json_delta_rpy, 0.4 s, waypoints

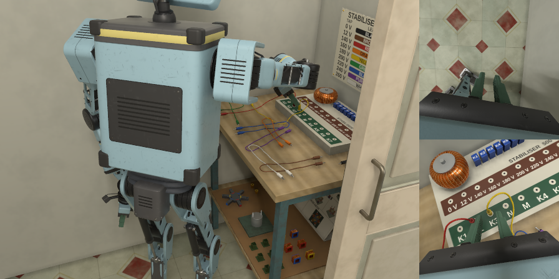R 589 -346 903, 24 -55 -80, -92 -40 0, 30. L 34 288 474, -15 21 -97, 88 47 -4, 20. Base. Camera -1054 -537 1682, 80 30 -52, 34 -94 -2

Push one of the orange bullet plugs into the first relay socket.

{"right": {"position": {"x": -32.8, "y": 18.7, "z": 47.7}, "rotation": {"roll": 8.9, "pitch": 4.3, "yaw": 12.5}, "grip": 0.41}, "left": {"position": {"x": -0.6, "y": -0.1, "z": -0.2}, "rotation": {"roll": 0.0, "pitch": 0.1, "yaw": 0.0}}}
